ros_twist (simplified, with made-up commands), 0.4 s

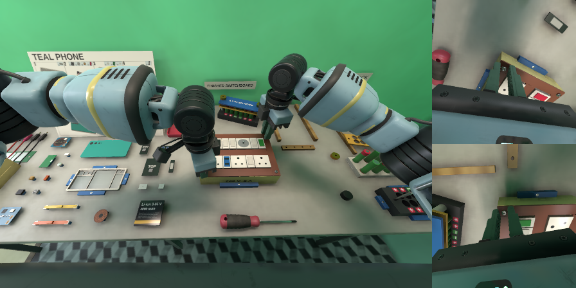R 572 -172 66, 1 -1 -100, -98 -21 0, 16. L 426 38 65, 0 0 -100, 96 29 0, 15. Base. Head 0 50. Camera 204 0 448, 64 0 -77, 0 -100 0

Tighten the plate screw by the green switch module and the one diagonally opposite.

right_twist: {linear: {x: -0.001, y: 0.000, z: 0.009}, angular: {x: 0.00, y: -0.01, z: 1.61}}
right_gripper: {position: 0.016}
left_twist: {linear: {x: 0.000, y: 0.000, z: 0.010}, angular: {x: -0.01, y: -0.01, z: 1.56}}
left_gripper: {position: 0.015}
cmd_vel: {linear: {x: 0.000, y: 0.000}, angular: {z: 0.000}}
head: {pan: 0.00, tilt: 0.00}
